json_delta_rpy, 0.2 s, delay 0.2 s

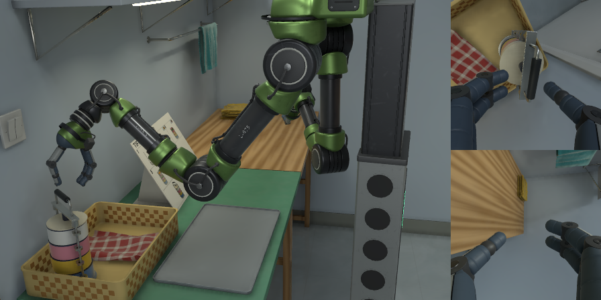R 328 -613 273, 51 -83 -23, 13 -19 97, 50, tips 0 -34 145, 12 33 147, -12 33 147. L 641 365 311, 12 22 -97, 46 85 25, 45, tips 0 32 146, 12 -30 147, -12 -31 147. Base. Camera -179 1285 787, 36 -87 -33, -93 -37 -4

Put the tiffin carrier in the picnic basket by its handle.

{"left": {"position": {"x": -42.9, "y": -12.0, "z": 8.1}}}
